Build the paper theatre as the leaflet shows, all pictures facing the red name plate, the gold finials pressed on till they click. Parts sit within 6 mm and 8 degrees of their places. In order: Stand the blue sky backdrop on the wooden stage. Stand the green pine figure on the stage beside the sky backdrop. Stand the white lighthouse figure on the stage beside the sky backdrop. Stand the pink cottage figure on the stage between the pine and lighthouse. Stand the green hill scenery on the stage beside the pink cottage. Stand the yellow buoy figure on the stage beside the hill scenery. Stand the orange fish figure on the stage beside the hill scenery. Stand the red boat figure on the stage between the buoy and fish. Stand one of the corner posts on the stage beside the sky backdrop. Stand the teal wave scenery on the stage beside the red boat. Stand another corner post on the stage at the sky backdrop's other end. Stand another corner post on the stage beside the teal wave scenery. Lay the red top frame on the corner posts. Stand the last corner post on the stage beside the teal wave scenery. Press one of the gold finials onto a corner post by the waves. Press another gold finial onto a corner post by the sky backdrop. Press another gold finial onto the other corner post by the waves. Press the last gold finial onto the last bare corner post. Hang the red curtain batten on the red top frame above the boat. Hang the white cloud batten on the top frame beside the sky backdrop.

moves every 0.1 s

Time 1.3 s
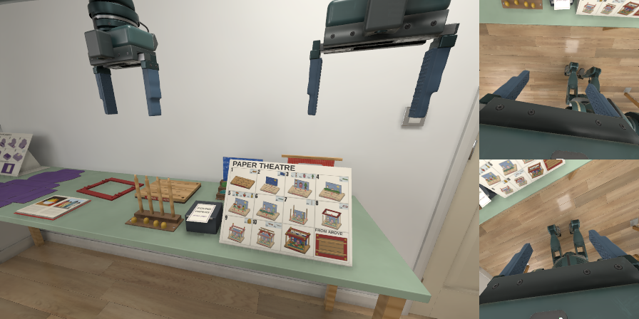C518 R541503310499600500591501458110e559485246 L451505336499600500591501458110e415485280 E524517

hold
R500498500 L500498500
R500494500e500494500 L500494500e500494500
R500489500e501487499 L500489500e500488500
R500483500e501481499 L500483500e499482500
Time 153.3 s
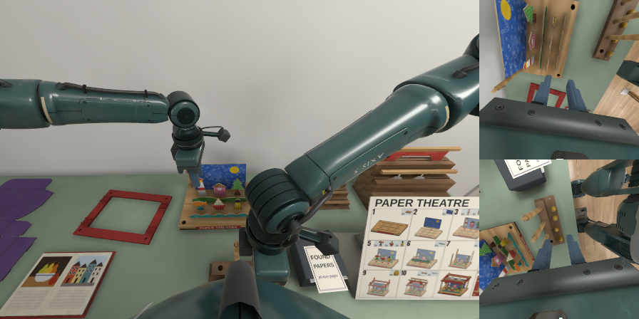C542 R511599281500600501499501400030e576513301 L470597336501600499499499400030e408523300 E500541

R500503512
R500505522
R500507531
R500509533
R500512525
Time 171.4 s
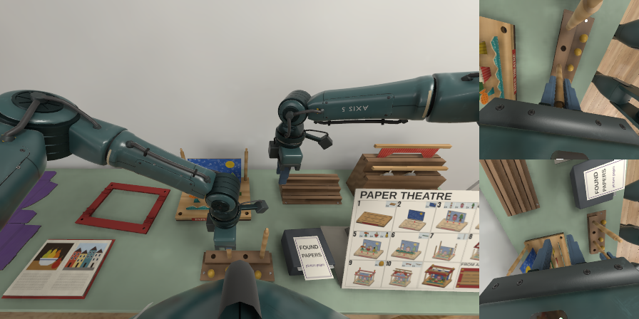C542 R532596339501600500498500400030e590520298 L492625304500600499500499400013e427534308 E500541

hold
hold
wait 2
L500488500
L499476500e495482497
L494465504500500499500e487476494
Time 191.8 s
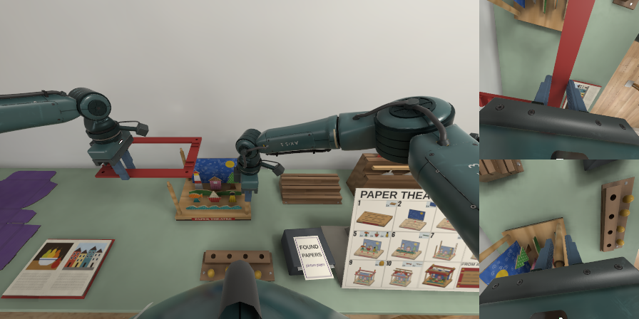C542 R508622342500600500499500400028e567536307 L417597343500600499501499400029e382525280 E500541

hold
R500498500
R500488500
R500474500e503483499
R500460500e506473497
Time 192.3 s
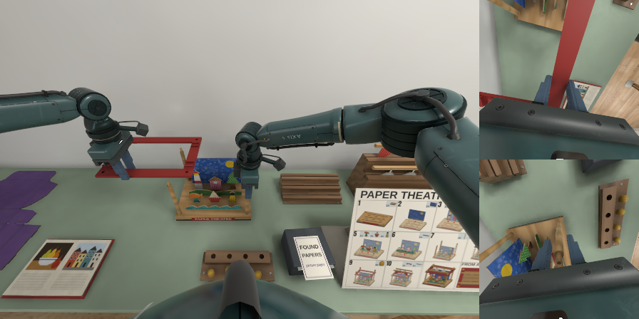C542 R508615342500600500499500400030e568533307 L417597343500600499501499400029e382525280 E500541

R500452499 L502499500
R503453496500495500500 L510499502
R506460493500489500500 L521500504
R509475490500484500500 L533500506
R510489489500482500500 L542499506e521496522
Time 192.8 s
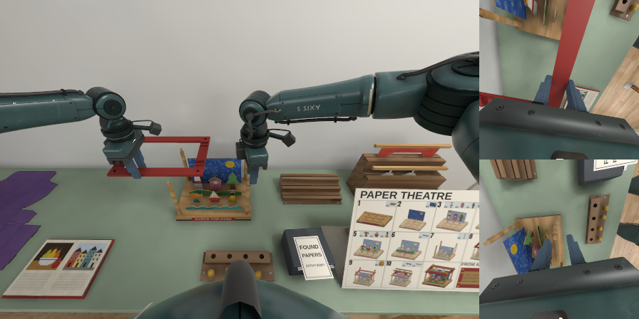C542 R511596339500600501516501401030e574521304 L427597345500600499501499400029e386525284 E500541

R510497488500481500500 L547499507e525493523
R510499488500480500500 L549500508
R511500487499480500500 L549500508
R511501487499480500500 L549500508
R511501488500481499500 L546499507e531498520
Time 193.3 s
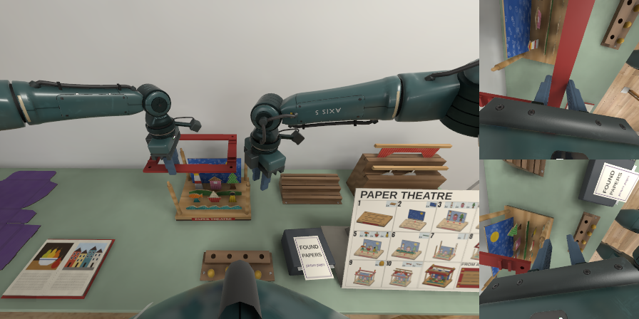C542 R516596333500600500549500413030e581521302 L453597349500600499501499400029e401523296 E500541

R510500487500481499500 L540500506e529498517
R510500487500480500500 L528503505
R510500488500480500500 L517506503
R510500488500480500500 L508504502
R510499487500481500500
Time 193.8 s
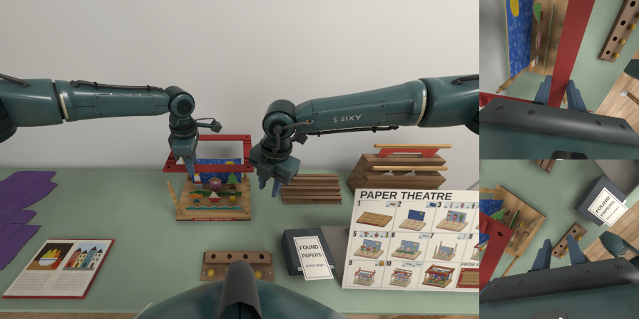C542 R521596326500600501577501436030e588521299 L463599350500600499501499400029e411524302 E500541

R510500487500481500500
R510500488500480500500
R510500488499480499500e511498494 L500500500
R511500487499480499500e510497494
R511500487500481500500
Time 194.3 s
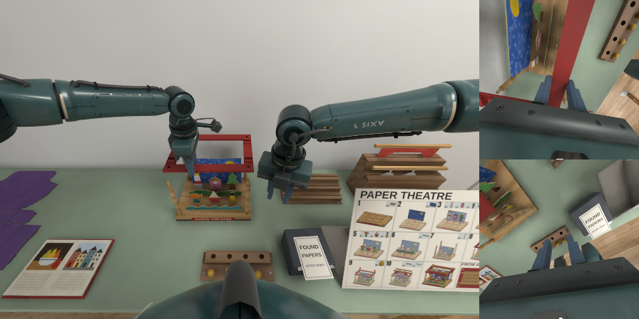C542 R527596320500600500594500467030e594521296 L463599350500600499501499400029e411524302 E500541

R511500487500481500500
R510501489500482500500
R508500490500483500500
R506500491500487500500
R505500494500491499500
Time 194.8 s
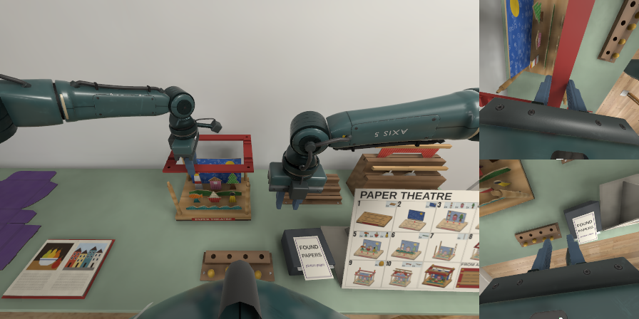C542 R531596314500600501600500495030e600521292 L463599350500600499501499400029e411524302 E500541

R503500497
R501500499499498500500
R500500500
R500500500500500500500
hold
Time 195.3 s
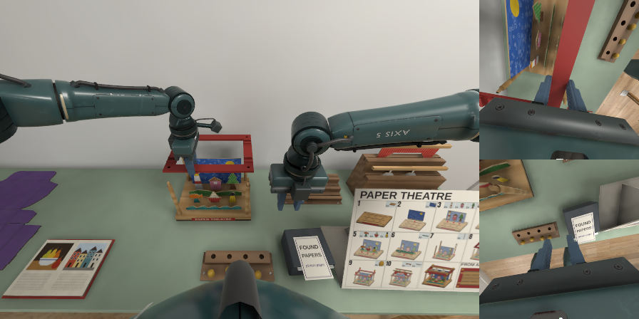C542 R531596314500600500600500498030e600521292 L463599350500600499501499400029e411524302 E500541

R500500500
L500500498
L500502489
L500504481
L500505479
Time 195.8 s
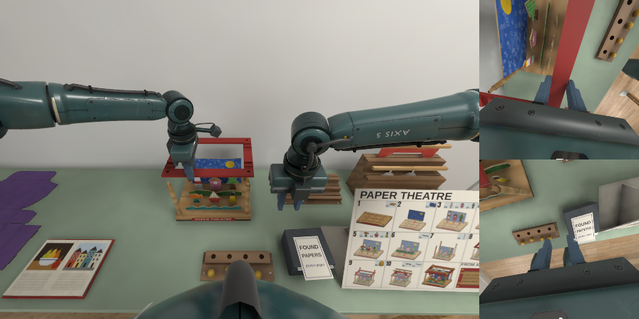C542 R531596314500600501600500498030e600521292 L463601345500600499501499400029e409524301 E500541

L500506484
L500508491
L500509496
L500507499
L500505500
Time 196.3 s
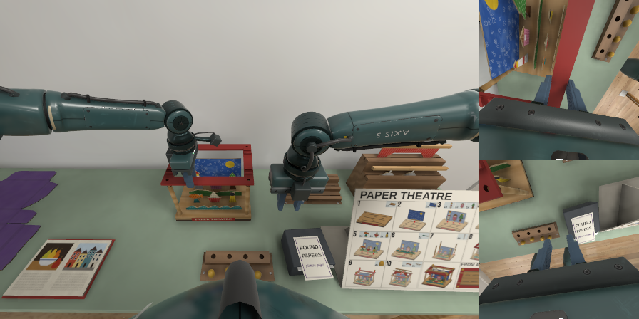C542 R531596314500600501600500498030e600521292 L463604341500600499501499400029e407525300 E500541

L500504500
L500504500e501499500
L500504500501500499500e501498500
L500503501
L500502500
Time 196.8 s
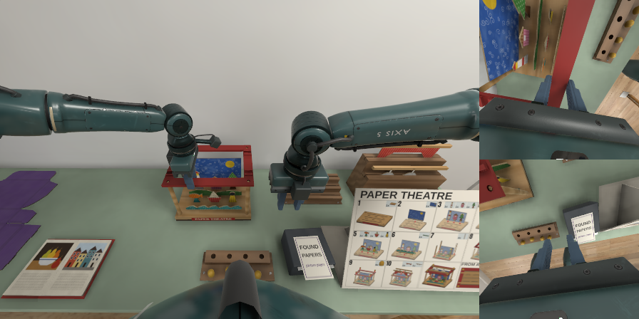C542 R531596314500600501600500498030e600521292 L463606342501600500501500400029e407525300 E500541

hold
L500500500
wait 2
L500502500
L500504500
L500506500
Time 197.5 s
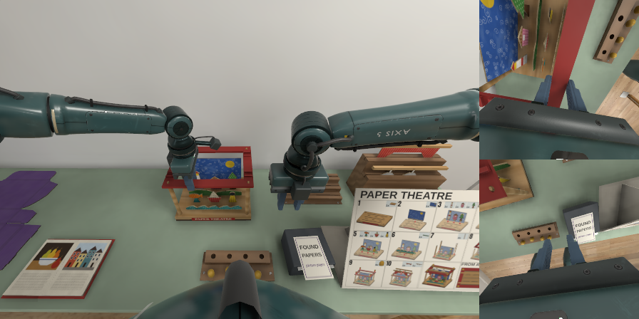C542 R531596314500600501600500498030e600521292 L463608341500600500501500400029e407526300 E500541

L500506500
hold
L501501500500500500513
hold
hold
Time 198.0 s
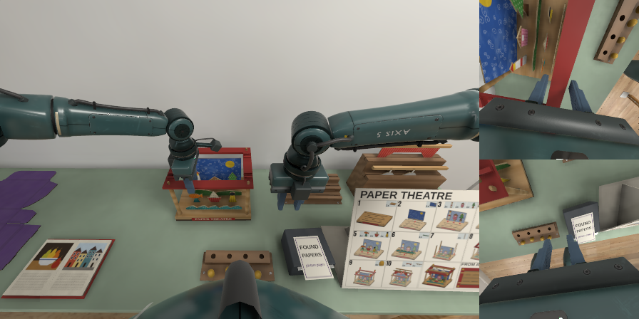C542 R531596314500600501600500498030e600521292 L463609342500600500501500400042e408527301 E500541

hold
L500498500500500500487
L500488500
L500478499500498500500
L502476493500493500500
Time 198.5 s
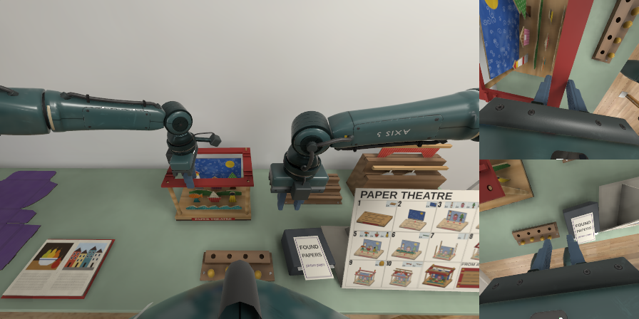C542 R531596314500600501600500498030e600521292 L464603341500600500503500400029e407525300 E500541

L504481486500487500497
L506490481500483500500
L507497480500481500500e499491497
L507500479500480500500
L507502479499481500500
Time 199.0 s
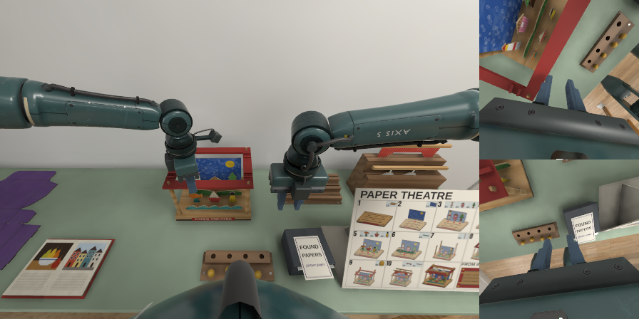C542 R531596314500600501600500498030e600521292 L467599331500600500534500406027e405519298 E500541

L507506479499481500500
L507511479500480500503
L507517479500480500500
L507522479500481500500e504504504
L507525479500481500500e506505505
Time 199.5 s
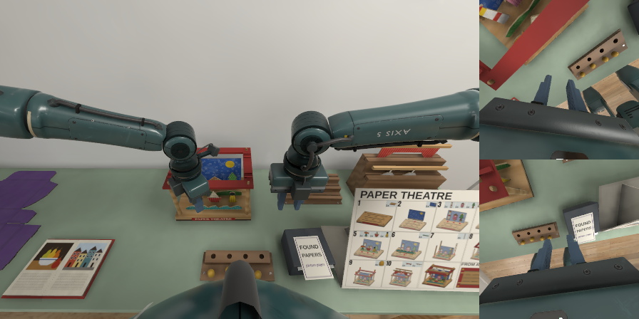C542 R531596314500600501600500498030e600521292 L470608320500600500564500423030e406521299 E500541

L507526479500480499500e508509506
L507526479499480499500e507511506
L507525479500481500500
L506525479500481500500
L507525479500480500500
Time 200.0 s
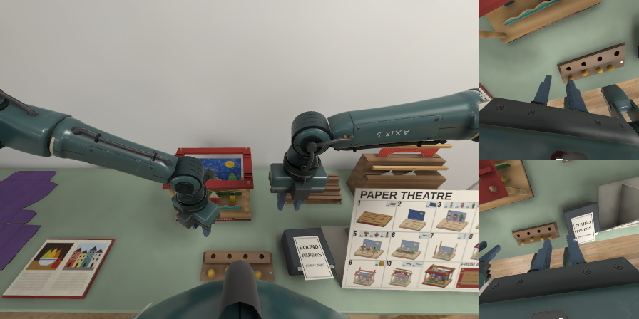C542 R531596314500600501600500498030e600521292 L474621309500600499587500450030e410526302 E500541

L506526479500480500500
L507526479500481499500
L507525479500481499500
L507525480500480500500e510521506
L507523481500481500500e511518505
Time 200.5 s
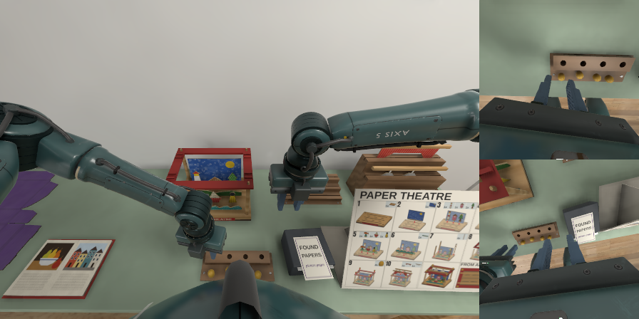C542 R531597314500600501600500498030e600522292 L477635298500600499599500483030e415537305 E500541

L506521482500483500500
L504517485500487500500
L503511490500491500500
L502506495
hold
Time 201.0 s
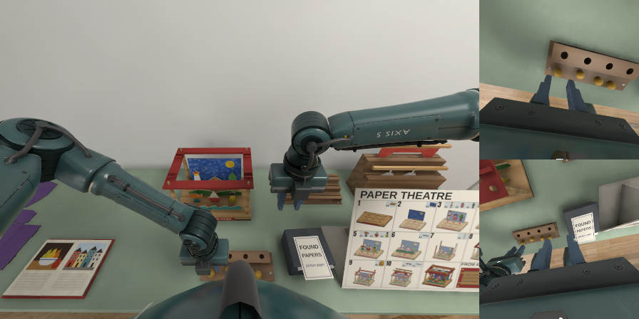C542 R531596314500600501600500498030e600521292 L479641293499600499600501500030e418544306 E500541

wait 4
L499500501
hold
hold
hold
L499510499
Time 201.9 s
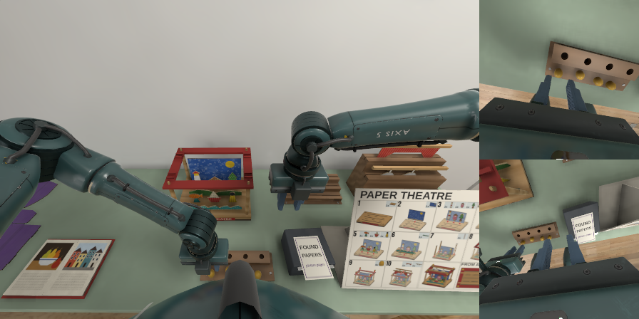C542 R531596314500600501600500498030e600521292 L479641293500600499600500500030e418543306 E500541

L499519499e497520497
L499523499500499499500e495525495
L499520500e497521495
L500517501e501515497
L500514500
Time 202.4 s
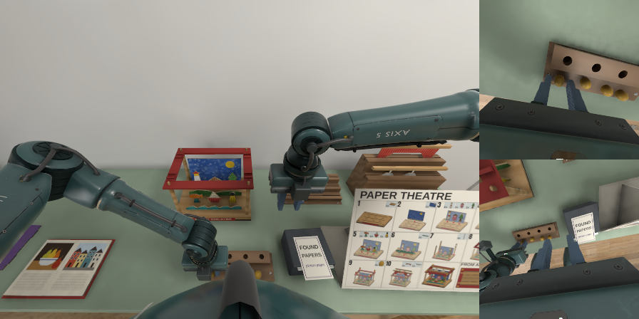C542 R531596314500600501600500498030e600521292 L478651293500600499600500501030e417553304 E500541

L500509500
hold
hold
L500500500500500500470
hold
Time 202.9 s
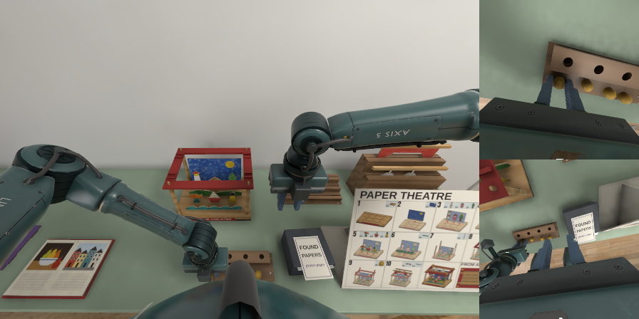C542 R531596314500600501600500498030e600521292 L478653293500600499600500501020e418555304 E500541

hold
hold
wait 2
L500488500
L499475501
L496463506
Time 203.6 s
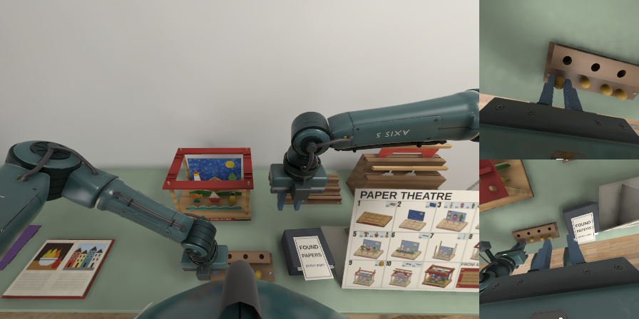C542 R531596314500600501600500498030e600521292 L478648293500600499600500501019e416552304 E500541

L491457513e485467498
L486456521e481463495
L481458527
L478460530
L478461532
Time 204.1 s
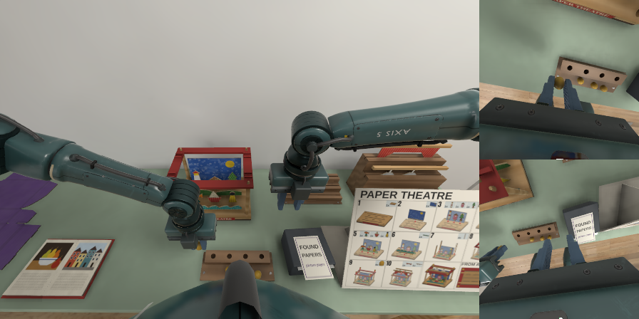C542 R531596314500600501600500498030e600521292 L470626304501600499600499501019e405535300 E500541

L477463534
L477464535
L476465535
L475466536e490484489
L475467536
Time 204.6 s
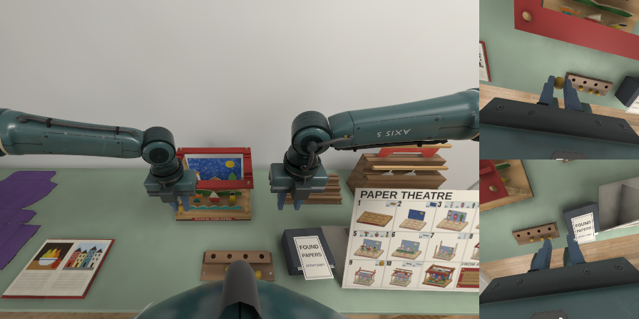C542 R531596314500600501600500498030e600521292 L458607322501600499600499501019e395525293 E500541

L475469537500499501500
L475476536
L476485535
L480494528
L486499520
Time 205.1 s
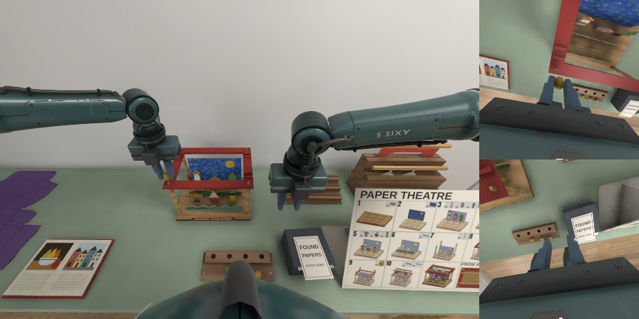C542 R531596314500600501600500498030e600521292 L446597340501600499600499501019e394523291 E500541

L493501511
hold
hold
hold
hold
L501508498
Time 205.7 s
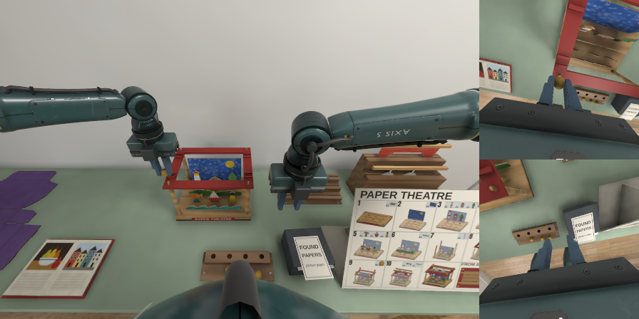C542 R531596314500600501600500498030e600521292 L444597343501600499600499501019e394524291 E500541

L501515496e500504501
L501517497e500504501
L500513499e500504501
L500509500e499504500
L500506500e500501500
